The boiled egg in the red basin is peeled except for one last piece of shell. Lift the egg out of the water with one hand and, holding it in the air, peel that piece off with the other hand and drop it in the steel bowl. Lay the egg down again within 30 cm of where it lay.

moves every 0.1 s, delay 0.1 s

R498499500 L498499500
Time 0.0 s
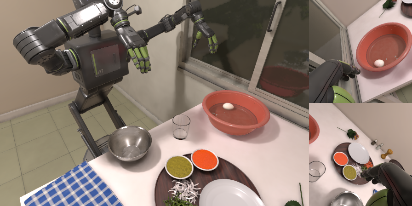C535 R484571427500600500569500428096t515488623i521606624m504606625r487607622l472604602e406546402 L568589515500600500432500573096t515512623i521394624m504394625r487393622l472396602e524574595

Lm500502500
Li498500500m500519499r500511501l500502501
L499498500i496500500m500544485r500542494l502524507
Li495500500m501555462r502563467l506554496
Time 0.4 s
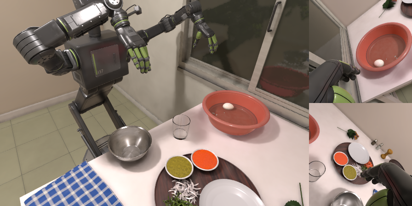C535 R484571427500600500569500428096t515488623i521606624m504606625r487607622l472604602e406546402 L568589515500600500432500573091t515512623i519395624m504417622r487410622l472403606e524574595

Lm502541456r503550448l507561468
Li498500500m502517469r502523457l505538455
Lm501504488l501511465
Lm500501494l500500486
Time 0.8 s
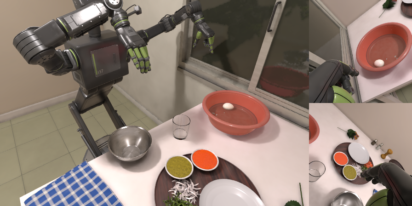C535 R484571427500600500569500428096t515488623i521606624m504606625r487607622l472604602e406546402 L568589515500600500432500573072t515512623i516395624m506456579r490461571l479462566e524574595

Lm500500496r500500498l501500497
Rm500498500 Lr500500498l501500498
Ri498500500m500481499r500489501l500498501 Lr500500498
Ri496500500m500456485r500458494l502476507 Lm500500499r500500498
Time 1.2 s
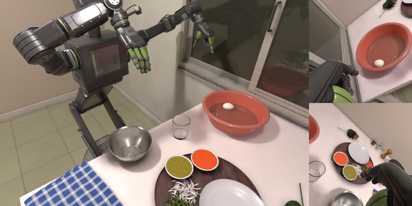C535 R484571427500600500569500428096t515488623i521606624m504601625r487604622l472604603e406546402 L568589515500600500432500573072t515512623i515395624m506456575r490461569l479462562e524574595

Ri495500500m502445462r502437467l506446496 Ll500500499
Rm502459456r503450448l507439468
Ri498500500m502483469l505462455 Lr500499499l500499499
Rl501489465
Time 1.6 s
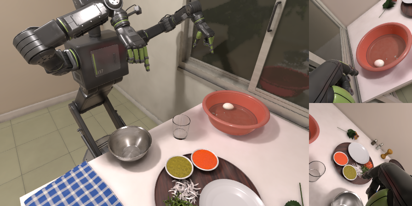C535 R484571427500600500569500428071t515488623i516604624m506544581r490540575l479538577e406546402 L568589515500600500432500573072t515512623i515395624m506456574r490461567l479462561e524574595

Rm500499494l500500486 Lr500499499
Rm500500496r500500495l501500495
Rl501501496
Rr500501497l500501497 L499500501500499500500
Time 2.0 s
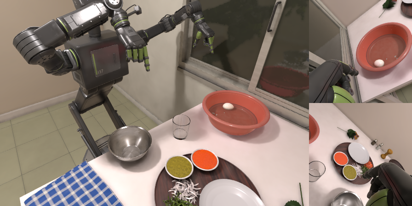C535 R484571427500600500569500428072t515488623i515605624m506544575r490540567l479538561e406546402 L568589515500600500432500573072t515512623i515395624m506456574r490460566l479461560e524574595

L500503502500497500500
L502505504500494501500e501508501
L503507505499492502500e500509502
L503509504499491502500e501510501
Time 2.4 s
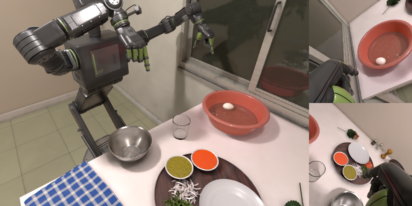C535 R484571427500600500569500428072t515488623i515605624m506544575r490540566l479539560e406546402 L570591517499600499426500567072t515512623i515395624m506456574r490460566l479461560e524578595

L504511503499490502500e503512499
L504512501499490501500e506515497
L504512498499489501500e506516495
L504510495499489501500e507515493
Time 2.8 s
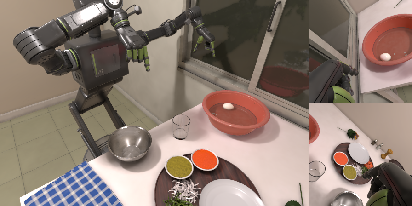C535 R484571427500600500569500428072t515488623i515605624m506544575r490540566l479539560e406546402 L571596517497600497418499557072t515512623i515395624m506456574r490460566l479461560e525582595

L503510493499489500500e508514491
Re501499501 L503508490499489499500e509511489
L502505487499489498500e511510487
Re501499501 L502500484499489497500e511507485
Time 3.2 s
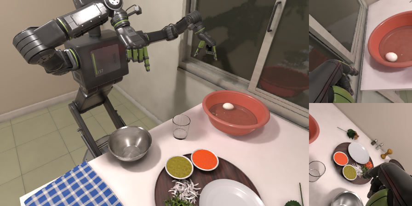C535 R484571427500600500569500428072t515488623i515605624m506544575r490540566l479539560e406546402 L574601513498600494408500540072t515512623i515394624m506456574r490460566l479461560e530589589

L501499483499491496500e511503486
L500496484498492495500e510502486
L499495485498493495500e509500487
L499493487499494495500e508499488
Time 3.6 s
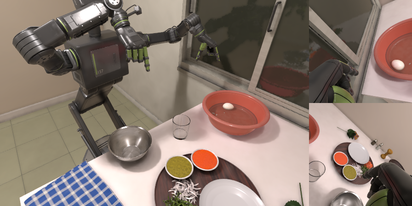C535 R484571427500600500569500428072t515488623i515605624m506544575r490540566l479539560e406546402 L575600506505600492404507528072t515512623i515394624m506456574r490460566l479461560e534590583

L499492489499495495500e507497489
L499493491499496496500e505496492
L499495494499497497500e503497495
L499496496499498498500e502498497
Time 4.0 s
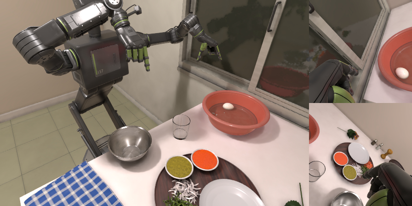C535 R484571427500600500569500428072t515488623i515605624m506544575r490540566l479539560e406546402 L576598502512599491403513521072t515512623i515394624m506456574r490460566l479461560e536589579

hold
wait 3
L498498500
L497497500
hold
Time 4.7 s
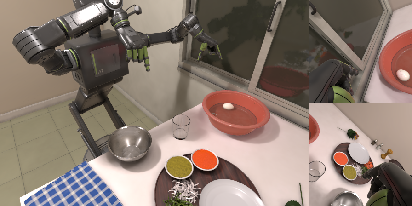C535 R484571427500600500569500428072t515488623i515605624m506544575r490540566l479539560e406546402 L575597501512599490403514520072t515512623i515394624m506456574r490460566l479461560e537589578

hold
Rt500502501i500498501 L499500497500497499500t500498501i500502501
Rt500512501i500489501 L500501494499494499500t500488501i500511501
Ri500488501 L502503490498490498500i500512501
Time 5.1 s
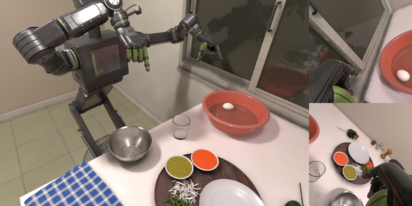C535 R484571427500600500569500428070t515489623i515604624m506544575r490540566l479539560e406546402 L575597500513599490403515517070t515511623i515396624m506456574r490460566l479461560e538589576

Rt500513501i500488498 L504505487497486497500t500487501i500513500
Ri500488489 L504506485496483497500i500512500
Rt500503497 L504506484496483497500t500494498i500506500
Rt500506493 L505506484497483497500t500492499i500506500
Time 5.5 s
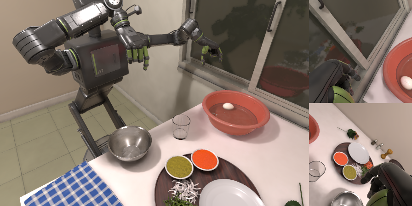C535 R484571427500600500569500428046t515503625i516584619m506544575r490540566l479539560e406546402 L578600494519598488402518495046t515497625i515414625m506456574r490460566l479461560e542592566

Rt500509486i500497494 L505506484497482497500t500494500i500509500m500500499r500500499l500500499
Rt501509494i500497500m500500499r500500499 L504506484496482497500t500496500i500503500m500500501e507500471
Rt500510501i501489495m500500497r500500497l500501498 L504506484496483497500t500491500i500508500m500500499e505487477
Rt500499499i500500498m500499500r500499500l501500500e500497500 L505505485497483497500t500499500i500497500m500500501e504476479
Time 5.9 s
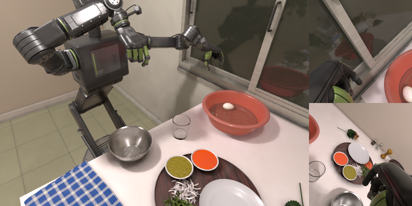C535 R484572427500600500569500428034t516513615i516580613m506544574r490541566l479539559e406546402 L581604487525596489408521468036t515489624i515420625m506456574r490460566l478461559e545591554

Rt499500496i499501500m500500501r500500501 L505505484496483497500e502471478
Rt500505495i500498501m500500499r500500499l500500499 L504507484496483497500e501474476
Rt500499496i500502500m500500501r499500500l500500501 L505505484496483497500e500476472
Rt500502500i501497497m500500499r500500499l500500499 L505506485497482498500e498478471
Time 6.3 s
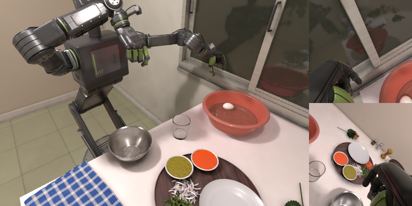C535 R484571427500600500569500428030t515516613i515578612m506544574r490540566l479539559e406546402 L583606481531595491418522447036t515488624i515418625m506456575r490460566l478461559e545582547

Rt500495498i500504499m500500501r500500501l500500501 L505507485496482498500e497483468
Rt499497498 L505506484496483497500e496489466
L505505484496483496500e494489466
Rt500499499 L504506484496483497500e493493464
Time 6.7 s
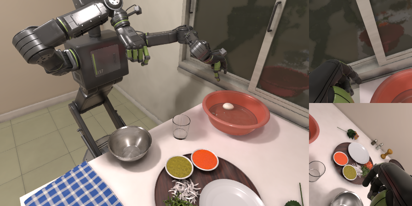C535 R484571427500600500569500428033t515514610i516579610m506544574r490540566l479539559e406546402 L587610473537593495439521423036t515489624i515418625m506456575r490460566l478461559e543573529

L504505484496483497500e492498463
L505506484497483497500e490502461
L506506484497483497500e487504461
L505506485496484497500e487508461
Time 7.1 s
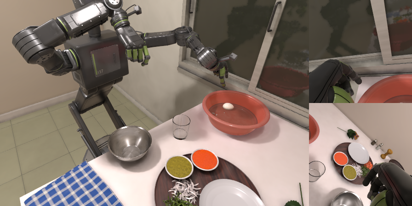C535 R484571427500600500569500428033t515513609i516580610m506544574r490540566l478539559e406546402 L590613466541591501462518409036t515489624i515418625m506456575r490460566l478461559e539573513

L504508486496485497500e485511463
L505514492497488498500
L505522499498492498500
L505529505
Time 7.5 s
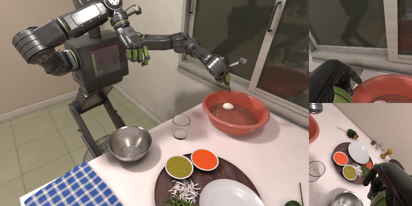C535 R484571427500600500569500428033t515513609i516580610m506544574r490540566l478539559e406546402 L593619461543590506483514403036t515489624i515418625m506456575r490460566l478461559e534579501

L505533508
L505534510
L504531508
L503523506
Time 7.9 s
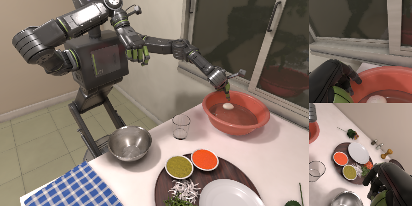C535 R484571427500600500569500428033t515513609i516580610m506544574r490540566l478539559e406546402 L595632464544590506485514402036t515489624i515418625m506456575r490460566l478461559e535585503

L502515504
L500506503
hold
hold
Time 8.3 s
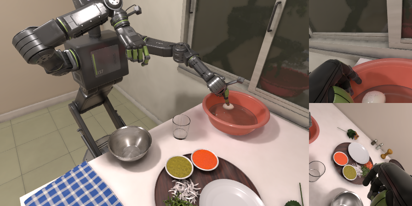C535 R484571427500600500569500428033t515513609i516580610m506544574r490540566l478539559e406546402 L596640465544590506484514402036t515489624i515418625m506456575r490460566l478461559e536589504

hold
hold
L499499500
hold
R498498501
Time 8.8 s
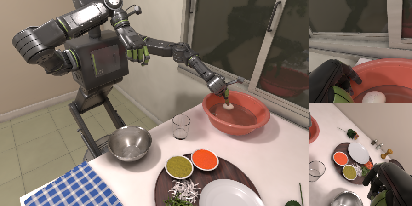C535 R484571427500600500569500428033t515513609i516580610m506544574r490540566l478539559e406546402 L596640465544590506484514402036t515489624i515418625m506456575r490460566l478461559e536589503

hold
hold
hold
L500502501
L502506502
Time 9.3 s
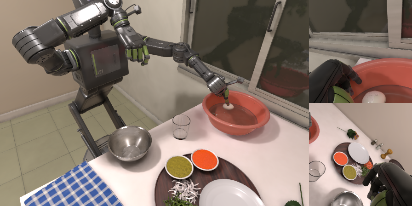C535 R483571427500600500569500428033t515513609i516580610m506544574r490540566l478539559e406545402 L597640465544590506484514402036t515489624i515418625m506456575r490460566l478461559e536590503

L505511503
L506514503500499500500
L504515502
L502513500
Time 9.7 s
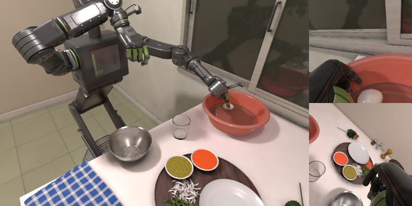C535 R484571427500600500569500428033t515513609i516580610m506544574r490540566l478539559e406545402 L599647466544590506485514402036t515489624i515418625m506456575r490460566l478461559e534594501

L500511499
L499509498
L498507498
L498505498
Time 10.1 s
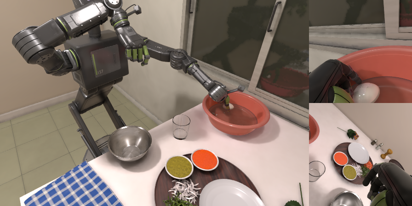C535 R483571427500600500569500428033t515513609i516580610m506544574r490540566l478539559e406545402 L600652465544590507485514402037t515489624i515417625m506456575r490460566l478461559e532597498

L498504498
L499503499
L499502500
L498501500
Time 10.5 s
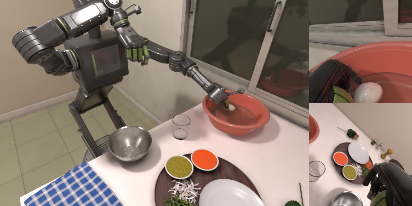C535 R483571427500600500569500428033t515513609i516580610m506544574r490540566l478539559e406545402 L600654464544590506485514402037t515489624i515418625m506456575r490460566l478461559e530599496

hold
hold
hold
hold
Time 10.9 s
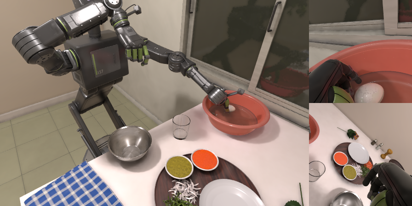C535 R483571427500600500569500428033t515513609i516580610m506544574r490540566l478539559e406545402 L599654464544590506485514402037t515489624i515418625m506456575r490460566l478461559e530599496

hold
L499499502
hold
hold
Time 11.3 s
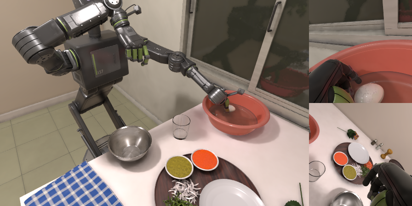C535 R483571427500600500569500428033t515513609i516580610m506544574r490540566l478539559e406545402 L600654464544590506485514402037t515489624i515418625m506456575r490460566l478461559e530599496

L498498501
hold
hold
L499499500499499497500
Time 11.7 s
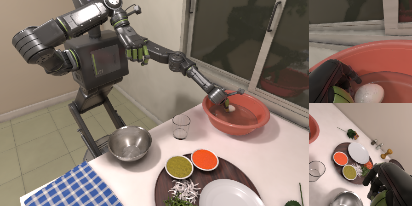C535 R483571427500600500569500428033t515513609i516580610m506544574r490540566l478539559e406545402 L599654464544590506485514402037t515489624i515418625m506456575r490460566l478461559e530599496

L499499499498498494500
L498500499498497492500
L499500498497496491500
L499500497497496492500
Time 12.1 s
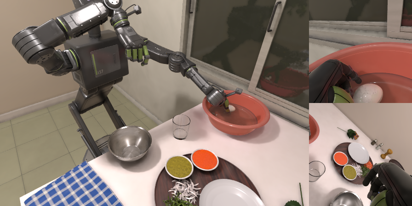C535 R483571427500600500569500428033t515513609i516580610m506544574r490540566l478539559e406545402 L600654463553585505491512401037t515489624i515418625m506456575r490460566l478461559e530600496

L499499498498497494500
L499499500499498496500
hold
hold
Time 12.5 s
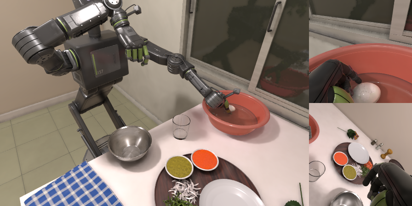C535 R483571427500600500569500428033t515513609i516580610m506544574r490540566l478539559e406545402 L600654462558581506495510401037t515489624i515418625m506456575r490460566l478461559e528601494

hold
Lt500495500i500505500
hold
Lt500495500i500505500
